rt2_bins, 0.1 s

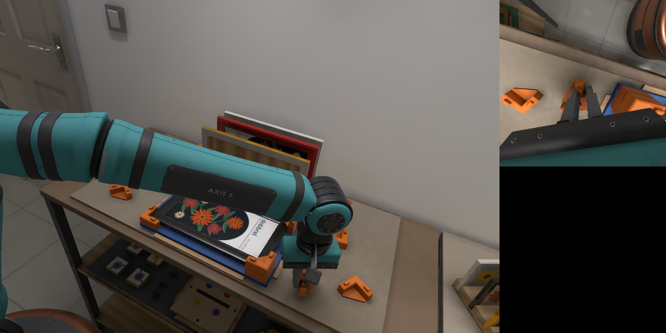R 439 -615 53, 0 0 -100, -47 88 0, 14. Camera -10 -648 645, 76 31 -57, 42 -90 8

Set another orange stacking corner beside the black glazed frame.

0 130 138 143 128 128 135 255
